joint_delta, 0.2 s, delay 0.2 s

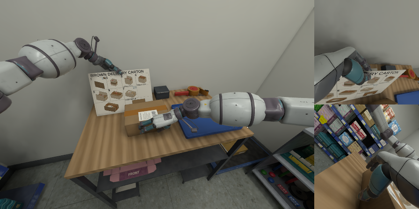R joints 113 51 -106 114 -30 26 79, 598 8 62, 19 51 -84, -30 84 45, 92, tips 21 2 153, 30 114 155, 6 114 154. L joints 119 38 -85 55 113 -65 51, 973 222 251, -18 -79 -59, -85 -18 50, 0, tips 23 -47 153, 35 -64 155, 5 -65 153. Torso joints 431. Base. Camera 225 -5 538, 79 -4 -61, -6 -100 0

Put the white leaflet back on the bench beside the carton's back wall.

R500500500500500500500499i500500500m500500500 L499503502503501501498500t502474489i493519491m501507496 B500500500
